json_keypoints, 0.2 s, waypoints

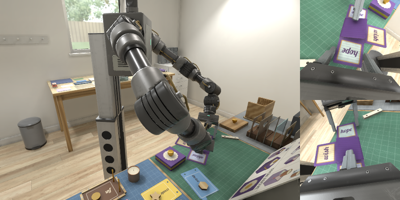R 419 -224 29, 26 72 -64, 94 -34 0, 0. L 461 -98 16, -24 -66 -72, -94 34 0, 86. Base. Camera 242 -913 524, -11 93 -35, 99 11 -1
{"right": {"points": [387.6, -310.0, 106.6, 409.4, -220.4, 29.2, 428.2, -227.2, 29.3]}, "left": {"points": [489.0, -19.6, 101.6, 410.5, -80.1, 15.6, 510.6, -116.4, 15.6]}, "base": [0.0, 0.0, 0.000]}

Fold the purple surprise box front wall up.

{"right": {"points": [386.7, -310.4, 100.8, 408.2, -220.2, 24.0, 427.0, -226.9, 24.0]}, "left": {"points": [489.0, -19.6, 100.7, 413.1, -81.3, 14.4, 509.1, -115.6, 14.8]}, "base": [-0.1, 0.0, 0.000]}
